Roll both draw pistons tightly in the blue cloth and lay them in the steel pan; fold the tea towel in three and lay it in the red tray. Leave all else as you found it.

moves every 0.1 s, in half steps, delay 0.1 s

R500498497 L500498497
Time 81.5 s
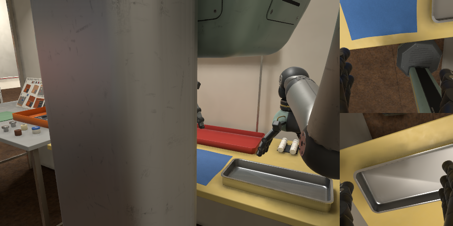C514 R586579424500600500428500569126t500425645i523574647m500574647r477574647e562537338 L510559458500600499573499431126t500576645i523426647m500426647r477426647e446456474

hold
Re511498499
hold
Re518498500
hold
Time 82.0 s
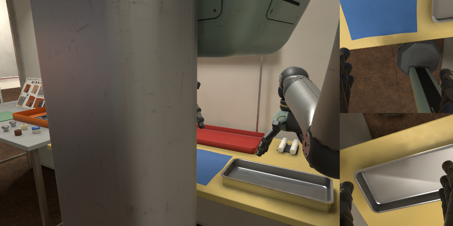C514 R586579424500600500428500569126t500425645i523574647m500574647r477574647e564536337 L510559458500600499573499431126t500576645i523426647m500426647r477426647e446456474

Re517498501
hold
hold
hold
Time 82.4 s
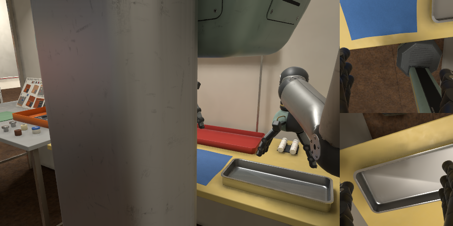C514 R586579424500600500428500569126t500425645i523574647m500574647r477574647e567536337 L510559458500600499573499431126t500576645i523426647m500426647r477426647e446456474

B501501501
B505506502
B512514505
B519523509
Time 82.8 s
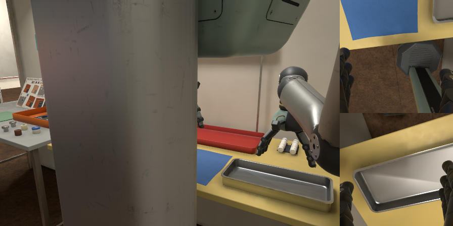C514 R585579425500600500427500569126t500425645i523574647m500574647r477574647e567536338 L509558459500600500573500432126t500576645i523426647m500426647r477426647e445456475

B526531513
B531537515
B536543517
B540547519
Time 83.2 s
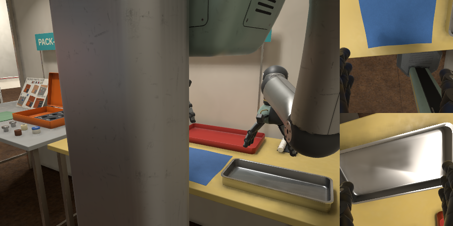C514 R579579452499600500424500565126t500425645i523574647m500574647r477574647e564536364 L501559482500600499576499435126t500576645i523426647m500426647r477426647e436456494

B542551521
B542551521
B543553521
B542550520
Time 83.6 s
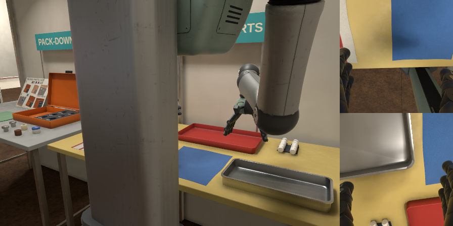C514 R567579485500600500420500560126t500425645i523574647m500574647r477574647e558536396 L488559510500600499580499440126t500576645i523426647m500426647r477426647e422456519

B539547519
B537543518
B532538516
B527532513
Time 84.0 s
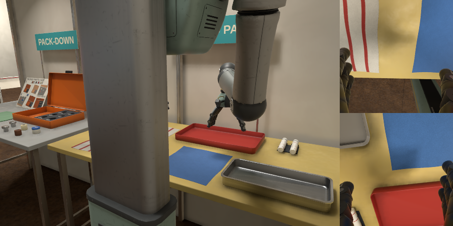C514 R557579510500600500417500556126t500425645i523574647m500574647r477574647e553536417 L477559531500600499583499444126t500576645i523426647m500426647r477426647e413456535

B521525510
B514517507
B507508503
hold
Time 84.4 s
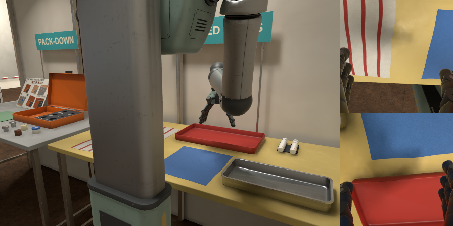C514 R551579524500600499416500554126t500425645i523574647m500574647r477574647e549536434 L470559544501600499584499446126t500576645i523426647m500426647r477426647e404456547

hold
hold
hold
hold
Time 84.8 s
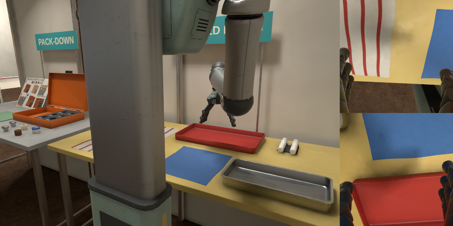C514 R552579523500600500416500554126t500425645i523574647m500574647r477574647e549536434 L471558542500600500584500446126t500576645i523426647m500426647r477426647e405456547

hold
hold
hold
R519498496 L504500493500492500500t500499500i500501500m500501500r500501500
